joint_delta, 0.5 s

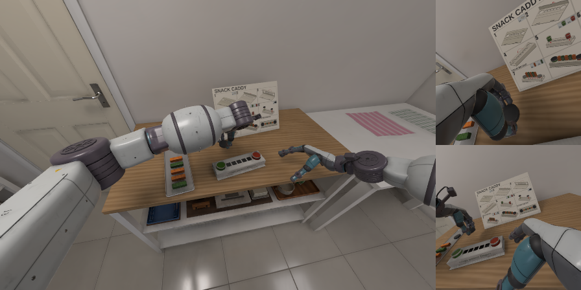R joints 112 103 -116 120 139 -9 -6, 529 -436 885, 20 74 -64, 96 -27 0, 119, tips 21 -14 152, 30 128 154, 6 130 155. L joints 101 5 -85 90 36 -98 96, 739 -204 896, 1 -1 -100, -96 -28 -1, 43, tips 22 -26 153, 33 -89 155, 9 -89 154. Torso joints 431. Camera 218 -23 1390, 70 -20 -68, -27 -96 0

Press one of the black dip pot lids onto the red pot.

R498500503501498500502500t500500500i500501500m500500500 L514415456499518498534485t501488498i499506499m500505499
